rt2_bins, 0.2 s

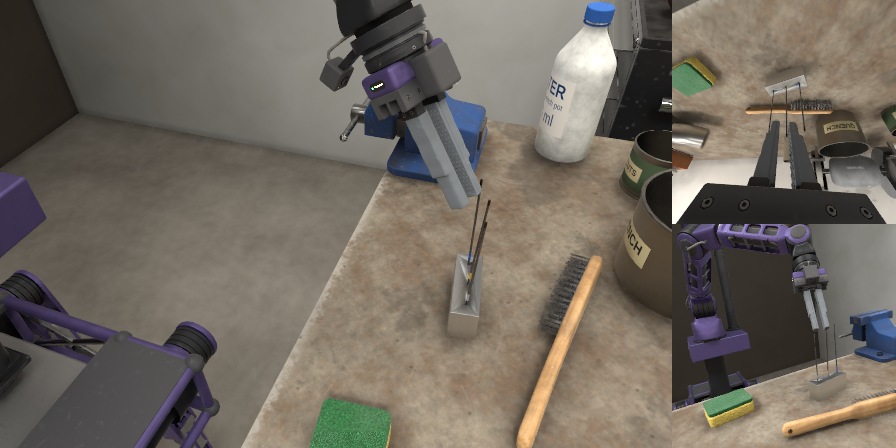R 691 186 158, 53 -19 -83, 35 94 1, 12. Camera 735 -230 479, -29 69 -66, 93 36 -4

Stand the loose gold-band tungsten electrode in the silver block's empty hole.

0 117 132 145 128 128 128 216
